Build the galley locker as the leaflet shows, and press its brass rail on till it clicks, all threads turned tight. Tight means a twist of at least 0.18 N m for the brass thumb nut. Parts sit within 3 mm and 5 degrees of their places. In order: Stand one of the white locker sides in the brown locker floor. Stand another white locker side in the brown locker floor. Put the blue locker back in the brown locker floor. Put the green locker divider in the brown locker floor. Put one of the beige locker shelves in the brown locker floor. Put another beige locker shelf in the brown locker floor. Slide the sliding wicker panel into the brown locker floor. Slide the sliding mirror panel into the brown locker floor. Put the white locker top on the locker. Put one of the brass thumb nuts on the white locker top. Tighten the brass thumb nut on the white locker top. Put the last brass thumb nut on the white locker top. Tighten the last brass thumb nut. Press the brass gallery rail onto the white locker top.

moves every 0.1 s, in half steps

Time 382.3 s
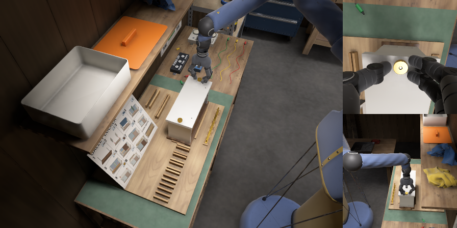C552 R532776528501600500596500471028t500474676i515524678m485525678e627644556

R500496494500398500500
R502496494500398500500
R502496496500398500500e490484492
R502496496500398500500
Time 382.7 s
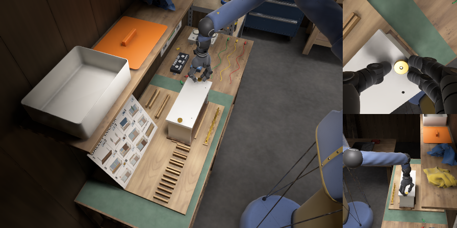C552 R532776528501600500590499543028t500474676i515524678m485525678e625640555

R504496496502398500500e487478487
R504496496500398500500
R504496496500398500500
R502496496500398500500e487480487
